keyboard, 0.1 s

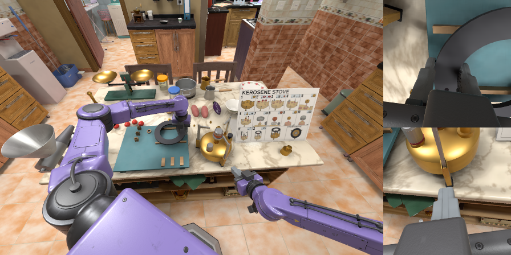R 192 597 262, -27 57 77, 95 0 33, 0. L -53 629 512, 1 100 0, -100 1 10, 34. Base. Head 31 49. Camera 701, 0 76 66, 100 0 0

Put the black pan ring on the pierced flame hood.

L> r19 x11
